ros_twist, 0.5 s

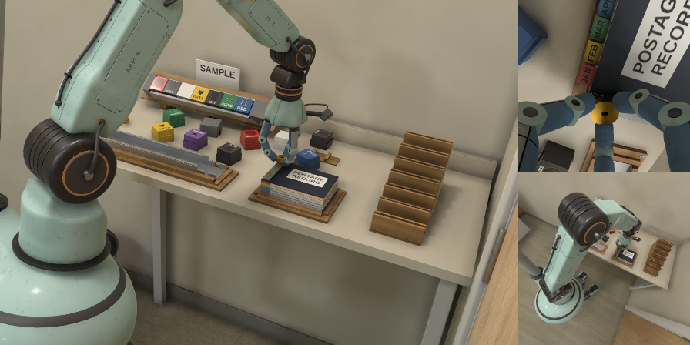R 466 -40 72, 1 0 -100, -99 -14 -1, 19, tips 0 -17 146, 15 9 146, -16 9 146. Base. Camera -449 -803 698, 64 59 -49, 70 -71 7

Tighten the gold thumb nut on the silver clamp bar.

twist: {linear: {x: 0.000, y: -0.001, z: 0.002}, angular: {x: 0.00, y: 0.00, z: -0.02}}
gripper: {position: 0.024}
thumb: {thumb_x: 0.000, thumb_y: -0.027, thumb_z: 0.012}
index: {index_x: 0.034, index_y: 0.013, index_z: 0.016}
middle: {middle_x: -0.030, middle_y: 0.021, middle_z: 0.016}
cmd_vel: {linear: {x: 0.000, y: 0.000}, angular: {z: 0.000}}
